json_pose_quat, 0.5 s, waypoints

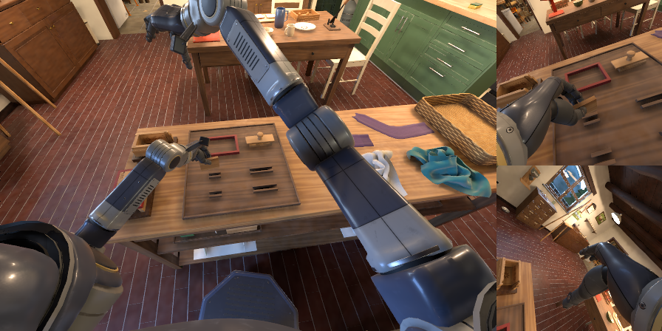R 633 281 453, 40 38 -84, 23 84 49, 96, tips 15 -12 123, 21 106 124, 4 106 125, -13 107 122, -28 104 102. L 529 210 109, 11 -36 -93, -95 -31 1, 4, tips 17 -41 123, 21 -61 124, 4 -59 122, -10 -40 66, -21 -39 59. Base. Camera 108 10 672, 59 6 -80, 11 -99 0
{"right": {"position": [0.633, 0.281, 0.453], "rotation": [0.173, 0.161, 0.944, 0.228], "gripper": 0.096, "thumb": [0.015, -0.012, 0.123], "index": [0.021, 0.106, 0.124], "middle": [0.004, 0.106, 0.125], "ring": [-0.013, 0.107, 0.122], "little": [-0.028, 0.104, 0.102]}, "left": {"position": [0.529, 0.210, 0.109], "rotation": [0.116, 0.796, -0.574, 0.154], "gripper": 0.004, "thumb": [0.017, -0.041, 0.123], "index": [0.021, -0.061, 0.124], "middle": [0.004, -0.059, 0.122], "ring": [-0.010, -0.040, 0.066], "little": [-0.021, -0.039, 0.059]}, "base": [0.000, 0.000, 0.000]}

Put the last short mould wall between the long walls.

{"left": {"position": [0.578, 0.303, 0.129], "rotation": [0.095, 0.917, -0.342, 0.181], "gripper": 0.000, "thumb": [0.019, -0.058, 0.115], "index": [0.021, -0.052, 0.121], "middle": [0.004, -0.053, 0.119], "little": [-0.021, -0.039, 0.060]}}
